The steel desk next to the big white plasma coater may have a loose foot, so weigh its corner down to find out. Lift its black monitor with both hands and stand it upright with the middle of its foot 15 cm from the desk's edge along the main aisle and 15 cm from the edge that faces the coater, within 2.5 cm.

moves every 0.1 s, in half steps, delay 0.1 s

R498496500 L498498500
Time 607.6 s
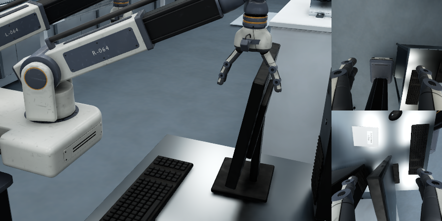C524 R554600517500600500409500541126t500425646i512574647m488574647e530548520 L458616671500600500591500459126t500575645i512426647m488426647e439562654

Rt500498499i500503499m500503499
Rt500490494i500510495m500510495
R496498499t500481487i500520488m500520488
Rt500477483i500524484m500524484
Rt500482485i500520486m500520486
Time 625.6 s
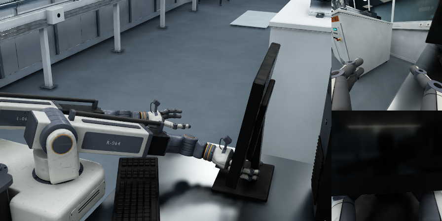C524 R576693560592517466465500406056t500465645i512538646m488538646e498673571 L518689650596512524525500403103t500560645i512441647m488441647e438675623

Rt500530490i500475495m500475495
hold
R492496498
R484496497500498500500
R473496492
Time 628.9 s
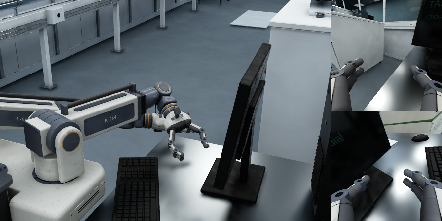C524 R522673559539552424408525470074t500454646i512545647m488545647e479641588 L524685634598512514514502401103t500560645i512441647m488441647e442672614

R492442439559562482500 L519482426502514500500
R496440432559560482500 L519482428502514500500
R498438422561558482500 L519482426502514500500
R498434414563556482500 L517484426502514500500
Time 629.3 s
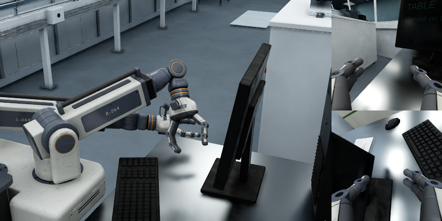C524 R519662547517579441411539525074t500454646i512545647m488545647e487621571 L528682618599513505504503400103t500560645i512441647m488441647e445669606

R501426408567548483500 L516486426502514500500
R504420405571538482500 L516488426502514502500
R510414404572522478500 L516490426502514502500
R517410408573508474500 L516492426502514500500
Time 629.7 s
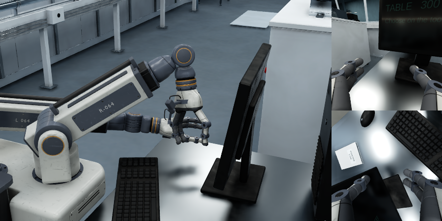C524 R520648529513597480432524570074t500454646i512545647m488545647e490601540 L532679603599514495495504400103t500560645i512441647m488441647e448666598

R527406418571494472500 L514498425502514500500
R539406429570482470500 L511506427502514500500
R552410439570472468500 L509514426500514500500
R559414445571466464500 L509522428498516500500
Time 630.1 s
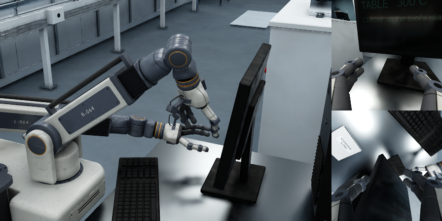C524 R526629513531590530433499574074t500454646i512545647m488545647e488588503 L535680587598515486485506401103t500560645i512441647m488441647e451666590

R566418450571466462500 L508530432496516499500
R567426455571468464500 L505536438494514499500
R558442465559474471500 L502534451492510498500
R545460479545482479500 L501526467492508498500
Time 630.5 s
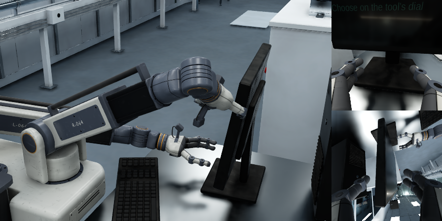C524 R539611503537554575416486552074t500454646i512545647m488545647e498590471 L537686572596514475475504403103t500560645i512441647m488441647e454672583

R526478493525490489500 L499514484
L499502496498502500500
hold
hold
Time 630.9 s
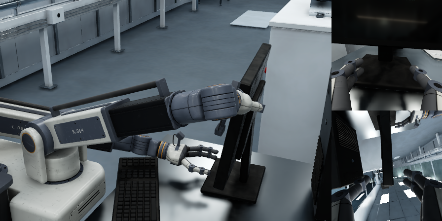C524 R545606500535534587410485541074t500454646i512545647m488545647e506594462 L538690567595512471471500404103t500560645i512441647m488441647e455676581

L498498502
hold
hold
R497498504
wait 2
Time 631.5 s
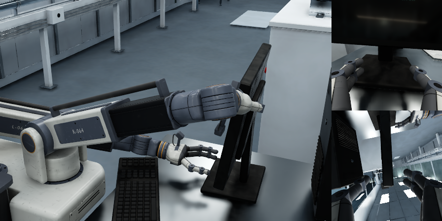C524 R545606500535534587410485542074t500454646i512545647m488545647e506595462 L538690568595512471471500404103t500560645i512441647m488441647e455676582

hold
R502498511t500504500i500496500m500496500 L520498494t500493500i500504500m500504500
R504500519i500495500m500495500 L542500486i500505500m500505500
R506502528500498500500t500504500 L561500480i500505500m500505500
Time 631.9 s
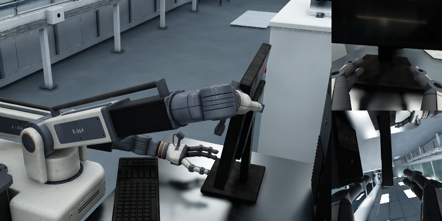C524 R545606501535534587410485542073t500454646i512544647m488544647e506595463 L539690567595512471471500404101t500559645i512441647m488441647e456676581

R508502532500496500500t500504500i500495500m500495500 L566500477i500505500m500505500
R509502537500496500500t500504500i500495500m500495500 L568500477i500505500m500505500
R509502537500496498500t500505500i500495500m500495500 L566500479t500499500i500505500m500505500
R509502537500496498500t500505500i500495500m500495500 L559498482t500498500i500505500m500505500
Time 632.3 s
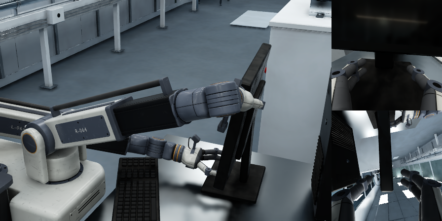C524 R547607508533534588410485540062t500459646i512538647m488538647e509595468 L552690563595512471471500404089t500554645i512448646m488448646e470677578

R509502535500496500500t500505500i500495500m500495500 L550498484t500497500i500505500m500505500
R510500533t500505500i500495500m500495500 L537498489t500496500i500505500m500505500
R508500530500498500500t500505500i500495500m500495500 L526500493t500496500i500505500m500505500
R506500528500498500500t500506500i500495500m500495500 L515498495t500496500i500505500m500505500
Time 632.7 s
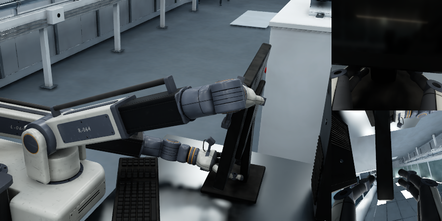C524 R550608515531534589408485537050t500465646i512532647m488532647e512596474 L563690559595512471471500404081t500551645i512453646m488453646e481678575

R505500524500498500500t500506500i500494500m500495500 L509496498t500497500i500505500m500505500
R504500519500498500500t500506500i500494500m500494500 L502494498t500497500i500505500m500505500
R505500515t500506500i500494500m500494500 L500492498t500496500i500505500m500501500
R503498513t500503500i500494500m500494500 L500490498t500496500i500500501
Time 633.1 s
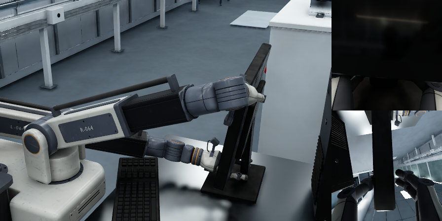C524 R551608520529534589408485536037t500472646i512526647m488527647e513597477 L566690559595512471471500404072t500547645i512458646m488458646e483678575

R500496510t500500499i500494500m500494500 L500490498t500495500i500499500
R497496505500498500500i500494500m500494500 L500490498t500495500
Ri500494500m500494500 L500490498t500495500
Ri500499500m500499500 Lt500495500
